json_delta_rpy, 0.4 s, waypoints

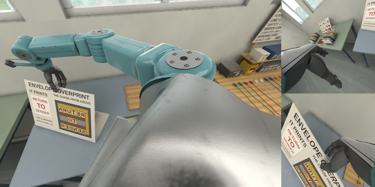R 581 -297 253, -17 39 -91, 36 -83 -42, 35, tips 14 20 124, 23 70 125, 6 69 125. L 407 309 380, 0 0 -100, -100 0 0, 96, tips 15 12 123, 21 -106 124, 4 -106 125. Base. Head -70 51. Camera 48 -72 686, 22 -60 -77, -94 -34 0

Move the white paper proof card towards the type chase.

{"right": {"position": {"x": 4.4, "y": -8.8, "z": 17.7}, "grip": 0.33, "thumb": {"thumb_x": 0.3, "thumb_y": 2.6, "thumb_z": 0.1}, "index": {"index_x": 0.1, "index_y": 0.2, "index_z": 0.0}, "middle": {"middle_x": 1.0, "middle_y": 1.2, "middle_z": 0.0}}, "left": {"position": {"x": 0.2, "y": 0.0, "z": -0.2}}, "base": {"forward": 0.1, "left": 0.0, "turn_left": 0.0}}
